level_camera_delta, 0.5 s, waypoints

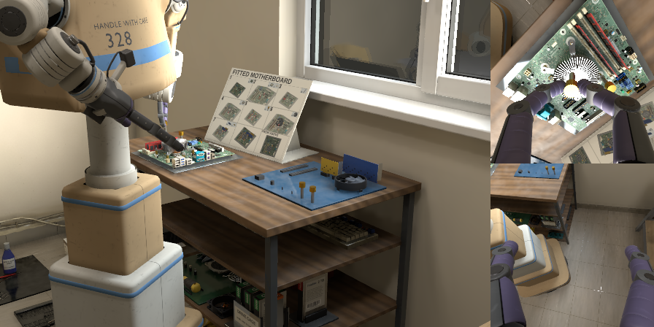R -171 281 1077, 48 65 59, 71 12 -70, 126, tips 0 -74 146, 0 74 147. L -282 514 2113, 3 99 13, 5 -13 99, 12, tips 0 13 146, 0 -15 146. Base. Camera 651, 0 30 95, 100 1 0

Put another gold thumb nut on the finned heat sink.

R500500501500500500500 L466540515485481503488t500485494i500522490 B500500500
